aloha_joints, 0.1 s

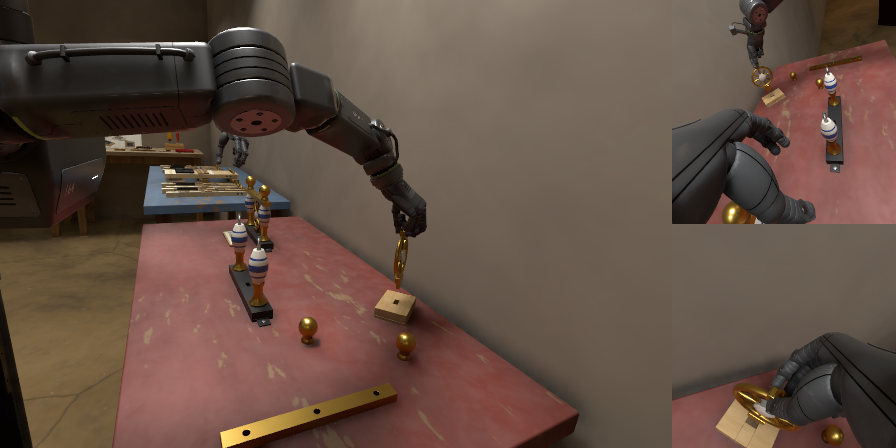R joints 102 11 -117 57 82 -60 101, 708 -70 192, 10 31 -94, 75 -65 -14, 7, tips 12 29 105, 19 49 103, 4 49 101, -9 34 55, -18 32 50. L joints 60 97 -51 112 130 -73 -30, 370 352 277, -22 -20 -95, -66 75 -1, 58, tips 12 -4 104, 20 -74 105, 5 -74 105, -8 -34 56, -18 -33 50. Torso joints 719. Camera 336 -674 386, 33 91 -27, 94 -32 7
[1.050, 1.701, -0.894, 1.949, 2.272, -1.279, -0.518, 0.72, 0.012, -0.004, 0.104, 0.020, -0.074, 0.105, 0.005, -0.074, 0.105, -0.008, -0.034, 0.056, -0.018, -0.033, 0.050, 1.775, 0.184, -2.043, 0.999, 1.431, -1.041, 1.765, 0.09, 0.012, 0.029, 0.105, 0.019, 0.049, 0.103, 0.004, 0.049, 0.101, -0.009, 0.034, 0.055, -0.018, 0.032, 0.050, 0.719]

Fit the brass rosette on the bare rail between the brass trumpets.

[1.050, 1.703, -0.895, 1.951, 2.273, -1.278, -0.518, 0.72, 0.013, -0.004, 0.104, 0.020, -0.074, 0.105, 0.004, -0.074, 0.105, -0.008, -0.034, 0.055, -0.018, -0.032, 0.050, 1.824, 0.254, -2.047, 1.222, 1.379, -1.026, 1.828, 0.00, 0.012, 0.042, 0.101, 0.018, 0.043, 0.101, 0.004, 0.045, 0.098, -0.009, 0.034, 0.056, -0.017, 0.032, 0.049, 0.720]
